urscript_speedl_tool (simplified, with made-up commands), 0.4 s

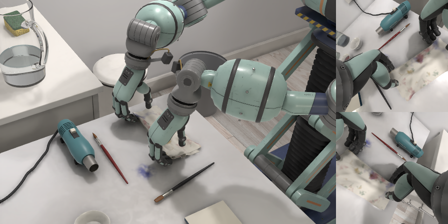R -38 756 911, 32 92 20, -74 38 -56, 37, tips 15 21 124, 21 73 125, 4 73 125, -13 72 122. L 46 754 774, 32 93 19, 82 -37 43, 36, tips 15 -21 124, 21 -73 125, 4 -72 125, -13 -71 122. Camera 786, 3 64 77, 100 -5 0

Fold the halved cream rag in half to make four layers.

right: speedl(in_tool([-0.001, 0.011, -0.031, -0.17, -0.02, 0.00]), a=5)
right: rq_move(156)
right: set_thumb([0.000, 0.005, -0.001])
right: set_index([-0.001, -0.002, 0.001])
right: set_middle([0.000, 0.000, 0.000])
right: set_ring([0.000, 0.000, 0.000])
left: speedl(in_tool([-0.002, -0.009, -0.030, 0.16, 0.00, 0.00]), a=5)
left: rq_move(159)
left: set_thumb([-0.001, -0.003, 0.000])
left: set_index([0.000, 0.003, 0.000])
left: set_middle([0.000, 0.004, 0.001])
left: set_ring([0.000, 0.000, 0.000])
